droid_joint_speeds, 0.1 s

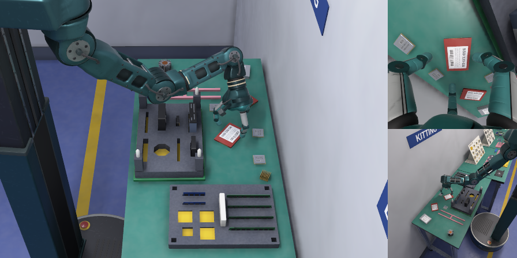R joints -35 37 62 -40 -102 -90, 519 226 69, 0 0 -100, -46 89 0, 91, tips 0 -54 152, 46 27 152, -46 27 153. Torso joints 731. Base. Camera 478 -1078 1351, -5 70 -71, 100 9 1

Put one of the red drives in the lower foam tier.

[-0.14, 0.16, -0.63, 0.02, 0.35, 0.31, 0.38, 0.000, 0.000, 0.000, 0.000, 0.000, 0.000, 0.000, 0.000, 0.000, 0.000, 0.000, 0.000, 0.00]
